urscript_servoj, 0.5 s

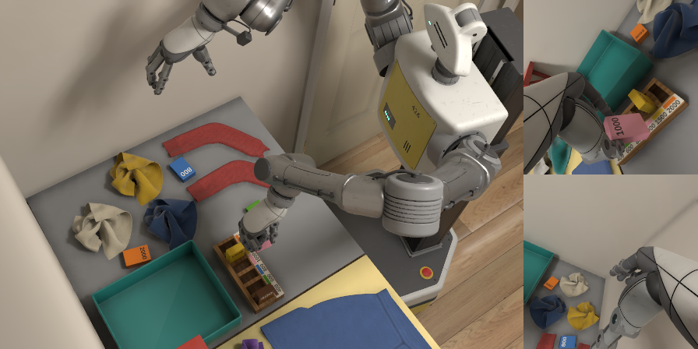R joints 154 40 -132 82 132 -56 48, 677 -81 484, 0 0 -100, 100 0 0, 104, tips 9 -10 133, 25 112 135, 7 113 135, -11 113 131. L joints 123 51 -120 109 -100 64 -96, 580 176 131, -9 26 -96, -99 -14 6, 23, tips 14 -22 134, 16 -73 135, 7 -49 68, -11 -47 60. Torso joints 580. Base. Camera 873 760 1504, -22 -47 -85, -94 34 6
servoj([2.6848, 0.6906, -2.3035, 1.4237, 2.3118, -0.9832, 0.8418]) # right
rq_move(0) # right
set_thumb([0.009, -0.010, 0.133]) # right
set_index([0.025, 0.112, 0.135]) # right
set_middle([0.007, 0.113, 0.135]) # right
set_ring([-0.011, 0.113, 0.131]) # right
servoj([2.1535, 0.8951, -2.1003, 1.9070, -1.7407, 1.1247, -1.6786]) # left
rq_move(199) # left
set_thumb([0.014, -0.022, 0.134]) # left
set_index([0.016, -0.073, 0.135]) # left
set_middle([0.007, -0.049, 0.068]) # left
set_ring([-0.011, -0.047, 0.060]) # left
set_torso([0.580])
set_base([0.000, 0.000, 0.0000])

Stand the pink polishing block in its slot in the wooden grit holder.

servoj([2.1390, 0.6135, -2.1555, 1.6686, -1.6822, 1.3639, -1.7908]) # left
rq_move(236) # left
set_thumb([0.015, -0.038, 0.131]) # left
set_index([0.018, -0.059, 0.132]) # left
set_middle([0.007, -0.048, 0.068]) # left
